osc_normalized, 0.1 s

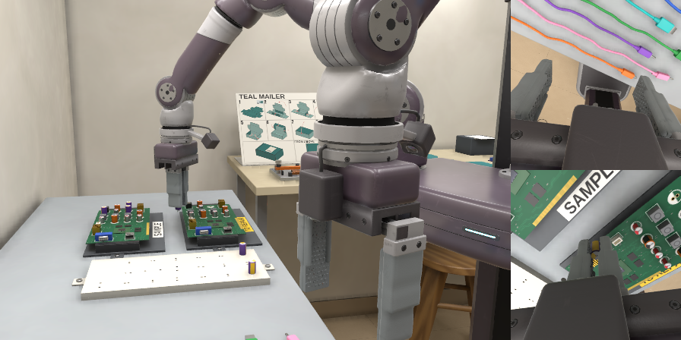R 357 -487 64, 1 1 -100, -76 -65 -1, 11. L 429 149 132, 0 0 -100, 0 -100 0, 94. Base. Camera 688 447 319, -47 -86 -19, -88 48 0

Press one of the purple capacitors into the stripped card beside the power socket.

[-0.081, -0.117, -0.006, 0.002, -0.002, 0.201, 1.00, 0.000, 0.000, 0.000, 0.000, 0.000, 0.000, -1.00, 0.000, 0.000, 0.000]
